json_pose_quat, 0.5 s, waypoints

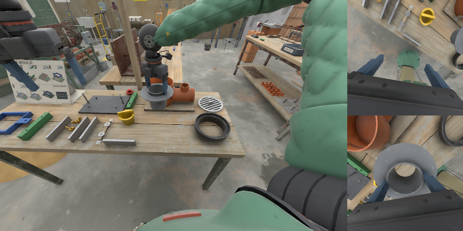R 635 -89 248, -1 0 -100, -76 -65 0, 89. L 519 201 388, 0 0 -100, 0 -100 0, 110. Camera 140 -22 551, 68 -21 -70, -29 -96 0
{"right": {"position": [0.635, -0.089, 0.248], "rotation": [0.000, -0.908, 0.418, 0.003], "gripper": 0.089}, "left": {"position": [0.519, 0.201, 0.388], "rotation": [0.000, -1.000, 0.000, 0.001], "gripper": 0.110}}

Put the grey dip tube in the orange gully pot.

{"right": {"position": [0.768, -0.128, 0.301], "rotation": [-0.001, -0.885, 0.465, 0.000], "gripper": 0.079}, "left": {"rotation": [0.001, -1.000, 0.000, 0.000]}}
